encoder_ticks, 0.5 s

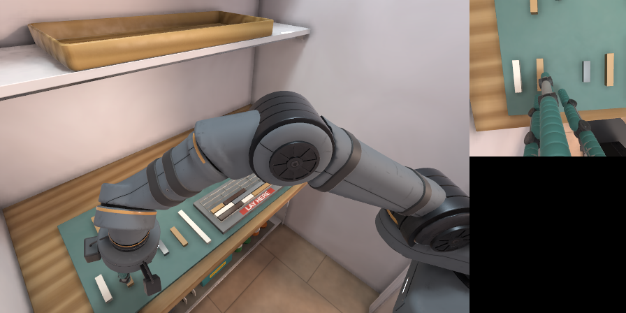R joints -27 -21 55 73 -31 45 12, 606 427 68, 32 5 -95, 58 -80 16, 38. Torso joints 750. Camera 256 472 612, 54 -58 -61, -71 -70 4
1741,1813,2676,2873,1698,2562,2185,38,750

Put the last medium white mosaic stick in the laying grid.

1601,1895,2818,2609,1584,2736,2301,38,750
